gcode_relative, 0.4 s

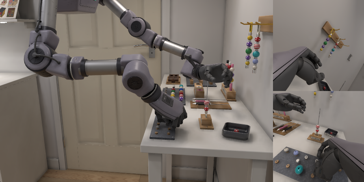R 452 -335 16, -4 43 -90, 100 -4 -7, 4, tips 16 33 109, 22 60 110, 5 44 74, -11 40 66, -27 38 59. L 619 -186 142, 0 -98 -19, -95 6 -29, 21, tips 15 -29 125, 22 -65 126, 5 -65 125, -12 -65 122, -32 -65 109. Base. Camera 481 -1140 338, -17 95 -25, 99 17 -2

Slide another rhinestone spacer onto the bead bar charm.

T1 G91 G1 X-0.1 Y1.5 Z-3.3 A0.1 B0.2 C0.0 S0.6
T1 M100 (thumb) -0.1 3.4 -0.1
T1 M100 (index) 0.0 -3.7 -0.1
T2 G91 G1 X0.0 Y0.0 Z0.0 A0.0 B0.0 C0.0 S20.4
